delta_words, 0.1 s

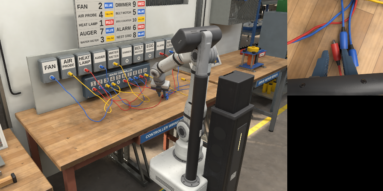R 122 638 1472, 17 88 43, 93 0 -37, 25. Base. Camera 661, 0 40 92, 100 -1 0

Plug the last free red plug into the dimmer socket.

R right 1 up 6 tipnear 3 ccw 5 tipleft 1 B500500500
